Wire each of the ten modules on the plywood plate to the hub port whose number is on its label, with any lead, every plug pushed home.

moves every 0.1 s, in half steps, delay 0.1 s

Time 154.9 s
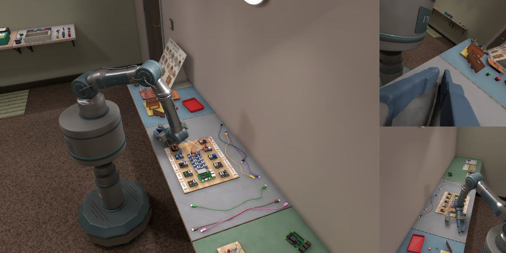C536 R439763604442540571570481568009e443650570

R504468493
R507468492
R502480494
hold
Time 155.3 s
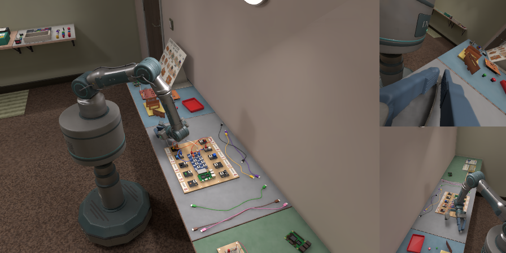C536 R441758603442540571570481568009e441646570

hold
hold
R506482494500498494500
R513466485498496489500
R527448475496492482500
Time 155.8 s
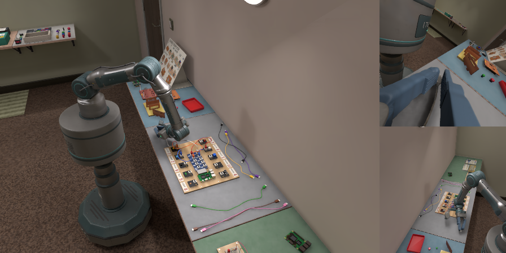C536 R442756603442541571569479569009e441645570

R536442468495488477500
R552434458495484471500
R560432453494482466500
R568436449493480464500
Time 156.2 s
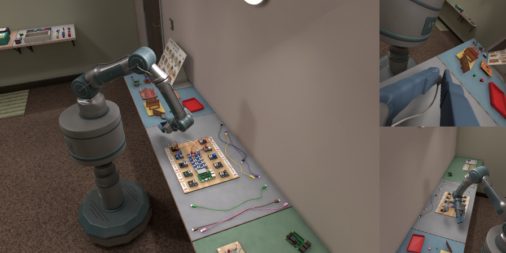C536 R450744596445553564559471575009e436633571

R568442449493480466500
R568448449494480466500
R568452449495480465500
R568456449493482464500
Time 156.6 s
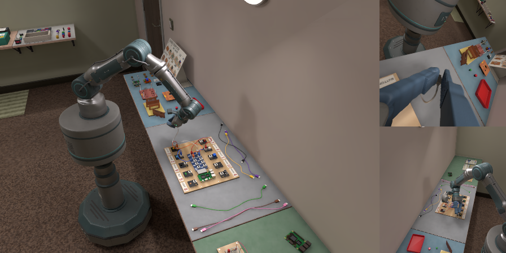C536 R464733585451568554540462584009e431624573

R568462449493482464500
R566466448493482464500
R564472448493480464500
R564476448493482466500
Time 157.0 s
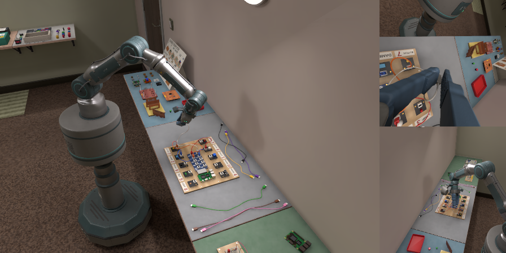C536 R478726575463581545518458589009e428621573

R561480449493482466500
R560486448493482464500
R557490450494482462500
R555496449493482464500
